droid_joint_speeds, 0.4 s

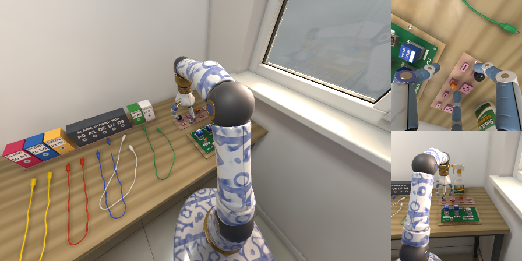R joints 2 21 8 82 -2 78 -12, 534 35 948, -1 1 -100, 95 31 0, 74, tips 0 -45 147, 39 22 146, -39 23 146. Torso joints 373. Camera 17 129 1398, 66 -19 -73, -27 -96 0

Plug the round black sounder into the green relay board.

[-0.15, 0.57, 0.00, -0.80, -0.07, 0.23, 0.12, 0.48, 0.000, 0.000, 0.000, 0.000, 0.000, 0.000, 0.000, 0.000, 0.000, 0.000]
